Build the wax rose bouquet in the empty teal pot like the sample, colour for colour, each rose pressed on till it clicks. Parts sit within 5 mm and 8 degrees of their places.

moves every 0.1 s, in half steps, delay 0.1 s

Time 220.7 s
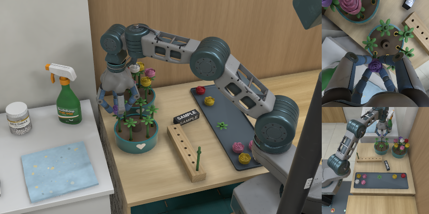C539 R470723525499600500525500403034t500474657i527500657m500527657r473500657e537657500

hold
hold
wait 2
Rt500507498i488499495m500488495r512499495
R502502501499500497500t500503499i495500498m500495498r505500498
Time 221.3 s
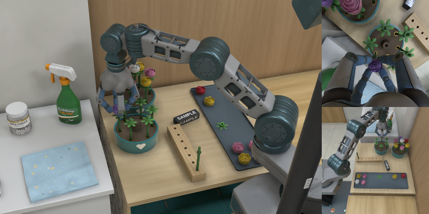C539 R469723525499600500525500403034t500473657i527500657m500527657r473500657e537657500

Rt500499500i501500500m500501500r499500500
Rt500497500i503500500m500503500r497500500
Rt500495500i504500500m500504500r496500500
Rt500494500i505500500m500506500r494500500
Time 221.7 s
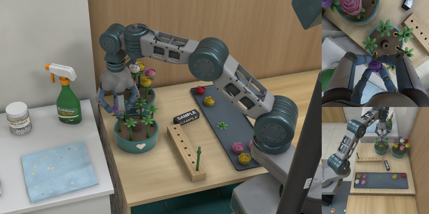C539 R470723525500600500525500403037t500472657i529500657m500528657r471500657e537658500

Rt500496500r496500500
Rm500503500
hold
hold
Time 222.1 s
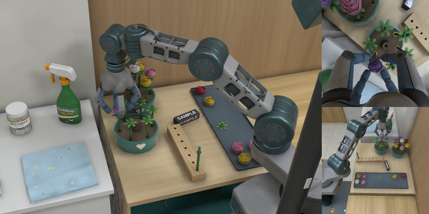C539 R470723526501600500525500403049t500466657i534500657m500534657r466500657e537658500

R500490500t500499500i501500500r499500500
R500478500
R500468500
R506462499
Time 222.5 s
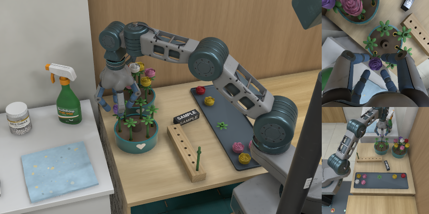C539 R470720525500600500525500403050t500465657i534500657m500534657r465500657e537657499

R531456497500504500500
R562456494500510500500e568464508
R588476492500514500500e595472517
R598498492500518500500e605470509
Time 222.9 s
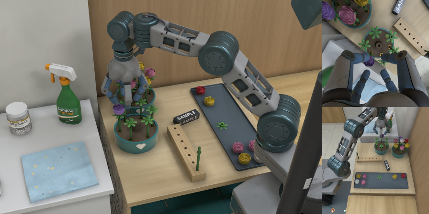C539 R478711525500600500521500402050t500465657i535500657m500534657r465500657e543652499

R603514488500520500500
R607522486498522499500
R610528488498524499500
R609530490498524499500
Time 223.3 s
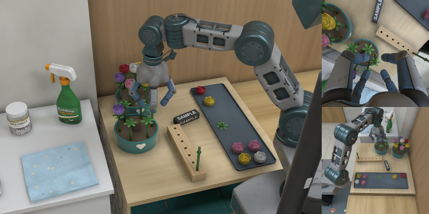C539 R501715522500600501505501400050t500465657i535500657m500534657r465500657e566645500

R607532489498524499500
R606534490498526499500
R606536490498526499500
R604538489498524499500
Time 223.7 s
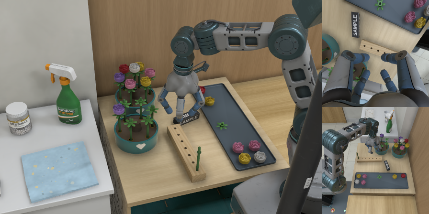C539 R524722520500600500486500401050t500465657i535500657m500534657r465500657e587638497

R604540489500524500500
R603542491500524500500
R603542491498524499500
R602544490498522499500
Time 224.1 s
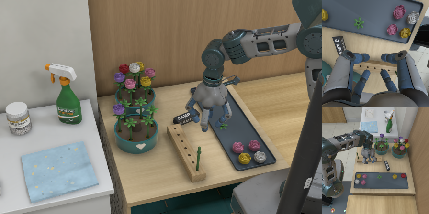C539 R546731518499600500469500405050t500465657i535500657m500534657r465500657e604634493

R600546489498520499500
R597546489500518500500
R578542493501512498500
R555536494
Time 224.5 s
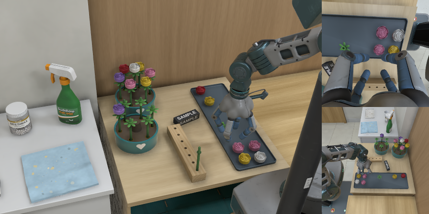C539 R567741516499600500455500411050t500465657i535500657m500534657r465500657e617632489

R528522498
hold
hold
hold
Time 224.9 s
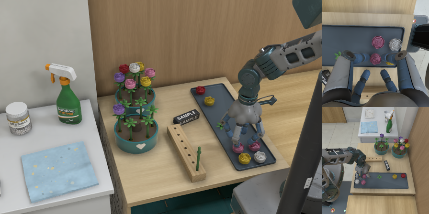C539 R573745515500600500455500411050t500465657i535500657m500534657r465500657e619632488

R500500500
hold
R498514499500496500500
R497530498500490500500
R498540496e479512510
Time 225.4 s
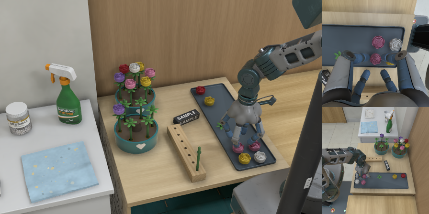C539 R572745515500600500455500411050t500465657i535500657m500534657r465500657e618632489

R499540497
R501532498
R499522502
hold
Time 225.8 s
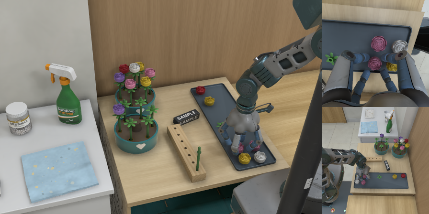C539 R572754515500600500459500409050t500465657i535500657m500534657r465500657e613635491

hold
R500500500
hold
Rt500503500i497500500m500497500r503500500
Rt500511500i488500500m500488500r511500500
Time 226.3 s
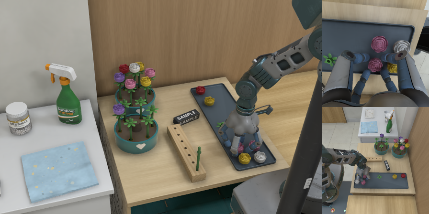C539 R572756515500600500459500409050t500465657i535500657m500534657r465500657e612635492

Rt500511500i488500500m500488500r511500500
Rt500510500i489500500m500493500r511500500
Rt500501498i496500497m500496497r504500497
Rt500505496i490500494m500489494r509500494
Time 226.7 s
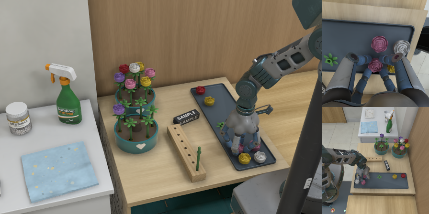C539 R572755515500600500459500409036t500473659i527500659m500528659r472500659e613635492

Rt500508495i485500492m500485492r514500492
Ri486500493r513500494
Rm500487494
Ri487500494
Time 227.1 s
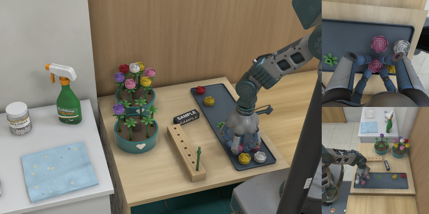C539 R572756515500600500459500409034t500473656i527500657m500526657r473500656e612635492

hold
hold
R500490500
R500480500
R500468500
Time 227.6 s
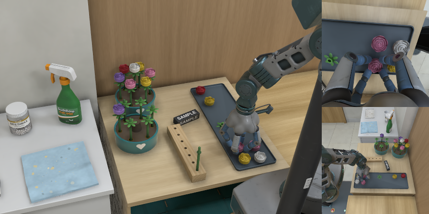C539 R572754515500600500459500409034t500473656i527500657m500526657r473500656e613635491

R497460501
R476450500500498500500
R447440500
R421438502498496499500
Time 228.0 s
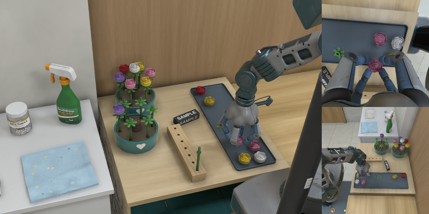C539 R569745515500600501459500409034t500473656i527500657m500526657r473500656e617633489

R407444501498494499500
R400450501500494500500
R396454499500496500500
R395456501500496500500
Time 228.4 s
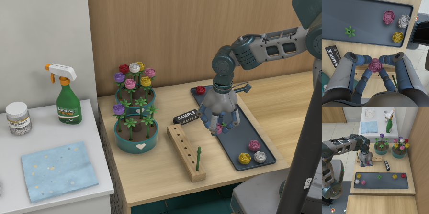C539 R549732515500600500463500407034t500473656i527500657m500526657r473500656e609633491

R395458501500494500500
R393460500500494500500
R393462500500494500500
R392466501501494503500
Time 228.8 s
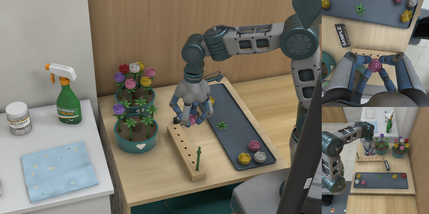C539 R526723515501600500466500406034t500473656i527500657m500526657r473500656e593636494

R392468501501494503500
R392470501502494501500e408536510
R390474502500494500500e401538510
R391482500500494500500e397538505
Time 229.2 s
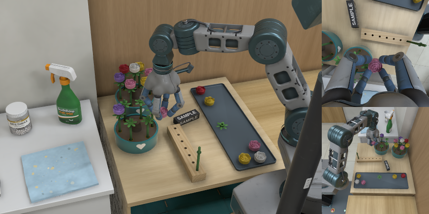C539 R503716515501600500471500404034t500473656i527500657m500526657r473500656e574641497

R391492500502494501500
R413508499
R444522500
R474520502
